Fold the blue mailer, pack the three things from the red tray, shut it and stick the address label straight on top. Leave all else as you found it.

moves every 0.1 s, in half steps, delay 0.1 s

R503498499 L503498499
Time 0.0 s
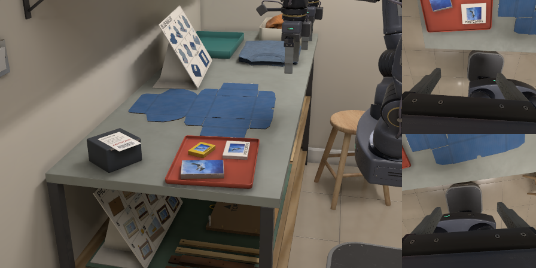C524 R581609687500600500531500595110e655547714 L554602605500600500531500595110e622548566

B502496502
B508486506
B516473512
B524461518
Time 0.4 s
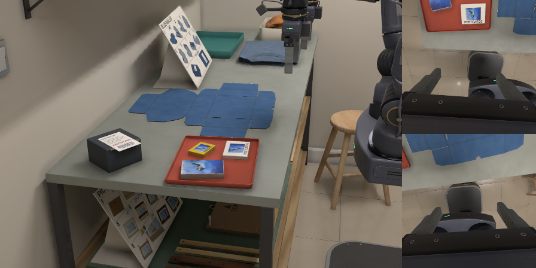C524 R580608689500600500530500595110e654547716 L554602607500600500530500595110e622548568

B528454521
B529451522
B527454520
B523462517
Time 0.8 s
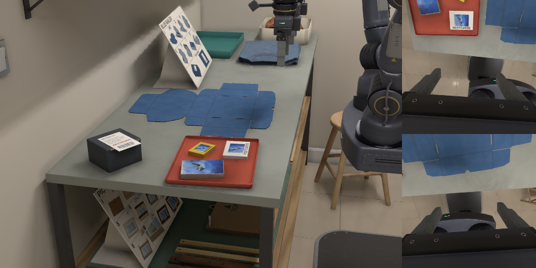C524 R571609708500600500524500597110e644547737 L550602624500600500524500597110e621548587

R503498495 B517471513
B508485507
hold
hold
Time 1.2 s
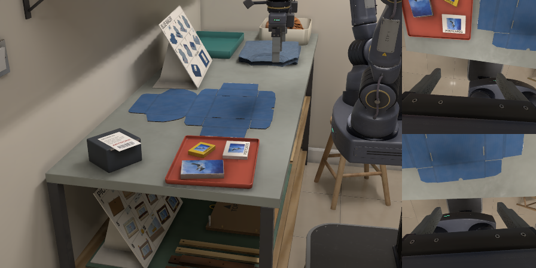C524 R567609717500600500521500598110e637547751 L548602633500600500521500598110e620548600

hold
hold
hold
hold
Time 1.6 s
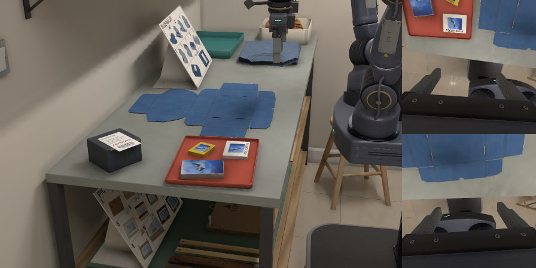C524 R567608716500600500521500598110e637547750 L548602631500600500521500598110e620548600

hold
R500526539500500500460 L494536520500500500460
R496556580500500500460 L486572541500500500460
R494570600500500500460 L482590551500500500460
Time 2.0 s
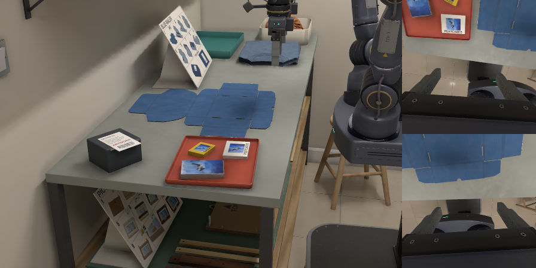C524 R567612721500600500521500598110e638547751 L547607634500600500521500598110e619548600

R495566596 L483586549500500500460
R494564593502500501460 L486586546502500501460
R495566596502500501460 L484588548501500503460
R496566591500500500460 L486586546501500503460
